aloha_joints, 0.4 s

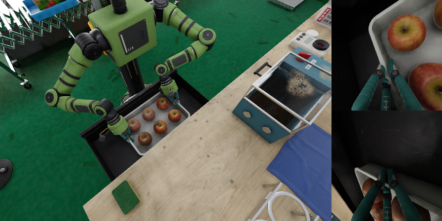R joints -5 61 -5 131 -142 73 99, 453 -326 780, 59 0 -81, -70 -50 -51, 8. L joints 79 18 -106 122 -148 91 110, 454 7 781, 64 -2 -76, -2 -100 1, 8. Torso joints 622. Camera 766 -309 1554, -38 27 -88, 65 76 -4
[1.387, 0.313, -1.853, 2.123, -2.576, 1.594, 1.915, 0.07, -0.092, 1.057, -0.095, 2.284, -2.480, 1.266, 1.735, 0.07, 0.622]

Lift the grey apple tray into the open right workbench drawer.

[1.384, 0.321, -1.854, 2.134, -2.591, 1.581, 1.917, 0.00, -0.099, 1.057, -0.092, 2.289, -2.488, 1.264, 1.737, 0.00, 0.623]
